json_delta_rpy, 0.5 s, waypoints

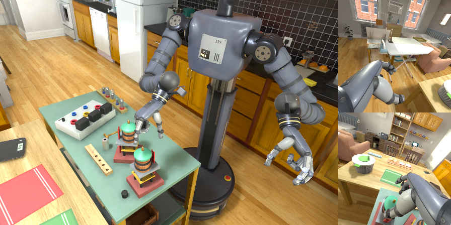R 602 40 1010, 24 26 -94, 92 -36 13, 59, tips 15 -3 125, 15 97 125, 6 44 75, -10 40 67, -21 39 59. L 499 461 1057, 71 -15 -68, -21 -98 0, 69, tips 15 -5 125, 23 -89 125, 6 -89 126, -10 -40 66, -21 -39 60. Base. Camera 1061 444 1547, -67 -47 -57, -60 80 6

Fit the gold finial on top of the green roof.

{"right": {"position": {"x": -0.9, "y": -0.9, "z": 9.2}, "rotation": {"roll": 0.0, "pitch": 0.1, "yaw": 0.0}, "thumb": {"thumb_x": 0.2, "thumb_y": 0.6, "thumb_z": -0.2}, "index": {"index_x": 0.1, "index_y": 0.2, "index_z": 0.0}, "middle": {"middle_x": -0.1, "middle_y": -0.2, "middle_z": 0.0}, "ring": {"ring_x": 0.0, "ring_y": 0.0, "ring_z": -0.2}, "little": {"little_x": 0.2, "little_y": 0.0, "little_z": 0.0}}, "left": {"position": {"x": 0.0, "y": -0.2, "z": -0.5}, "thumb": {"thumb_x": -0.2, "thumb_y": -0.1, "thumb_z": 0.0}, "index": {"index_x": 0.0, "index_y": -0.2, "index_z": 0.0}, "middle": {"middle_x": 0.0, "middle_y": -0.2, "middle_z": 0.0}, "little": {"little_x": 0.2, "little_y": 0.0, "little_z": 0.1}}}
